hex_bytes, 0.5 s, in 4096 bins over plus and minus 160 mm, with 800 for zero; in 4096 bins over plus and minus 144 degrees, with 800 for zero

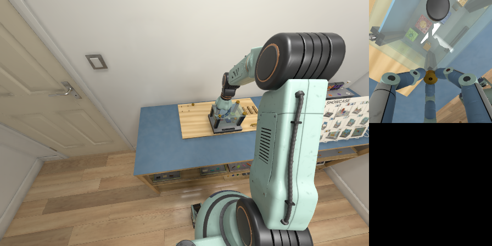R 222 595 508, 0 100 0, 27 0 -96, 20, tips 0 -18 146, 15 9 146, -16 8 147. Base. Head -7 53. Camera 764, 0 80 60, 100 0 0

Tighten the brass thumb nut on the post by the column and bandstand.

8028028028028004C5D058007C580A84F82A8107AF82F812800800800800800
